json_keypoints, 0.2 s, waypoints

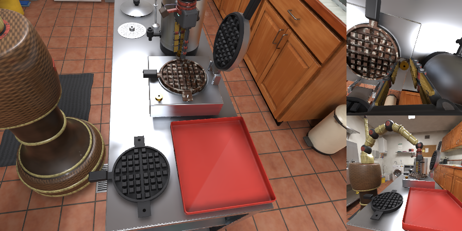R 702 -204 928, 1 0 -100, 1 100 0, 36. Camera 361 -826 1445, 29 51 -81, 92 -39 8
{"arm": {"points": [701.0, -203.4, 1047.7, 701.5, -231.6, 927.7, 702.3, -175.5, 927.7]}}

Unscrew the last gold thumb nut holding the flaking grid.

{"arm": {"points": [699.9, -204.1, 1047.8, 686.3, -227.4, 927.5, 715.9, -179.7, 928.0]}}
